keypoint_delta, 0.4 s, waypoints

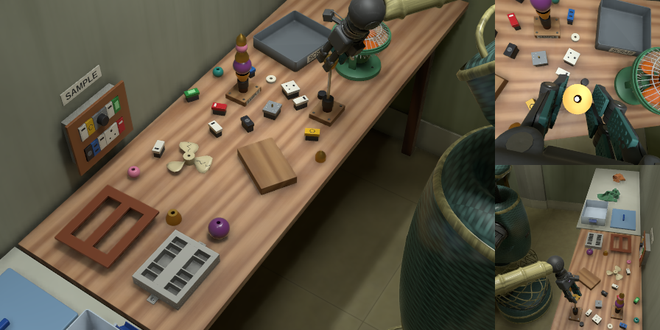R 192 1190 1482, -27 89 37, 81 0 59, 38. Camera 1396, -2 73 68, 100 3 0

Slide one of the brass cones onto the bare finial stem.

R500569500505499503495499495
